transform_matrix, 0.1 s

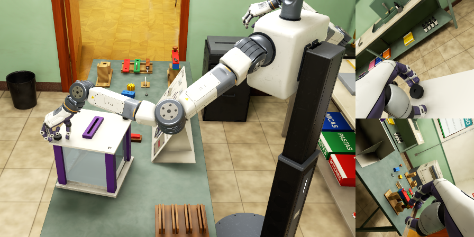R 428 -381 424, 42 -10 -90, 52 84 15, 22, tips 15 28 124, 24 65 125, 6 66 125, -10 41 66, -21 39 59. L 522 712 239, 0 -1 -100, -62 -78 0, 45, tips 14 -15 125, 24 -76 126, 6 -75 125, -10 -40 66, -22 -39 59. Base. Camera -586 1364 1134, 54 -64 -54, -75 -66 5
right matrix: -0.741 0.521 0.423 0.428 0.533 0.840 -0.102 -0.381 -0.408 0.150 -0.901 0.424; gripper: 0.022; thumb: 0.015 0.028 0.124; index: 0.024 0.065 0.125; middle: 0.006 0.066 0.125; ring: -0.010 0.041 0.066; little: -0.021 0.039 0.059
left matrix: 0.781 -0.625 0.003 0.522 -0.625 -0.781 -0.007 0.712 0.007 0.003 -1.000 0.239; gripper: 0.045; thumb: 0.014 -0.015 0.125; index: 0.024 -0.076 0.126; middle: 0.006 -0.075 0.125; ring: -0.010 -0.040 0.066; little: -0.022 -0.039 0.059
base: 0.000 0.000 0.000

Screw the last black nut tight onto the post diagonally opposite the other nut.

right matrix: -0.742 0.521 0.422 0.429 0.532 0.840 -0.102 -0.380 -0.408 0.149 -0.901 0.424; thumb: 0.015 0.027 0.125; ring: -0.010 0.041 0.065
left matrix: 0.970 -0.245 -0.003 0.523 -0.245 -0.970 -0.008 0.712 -0.001 0.008 -1.000 0.237; gripper: 0.044; thumb: 0.015 -0.017 0.125; index: 0.024 -0.075 0.126; little: -0.022 -0.040 0.059
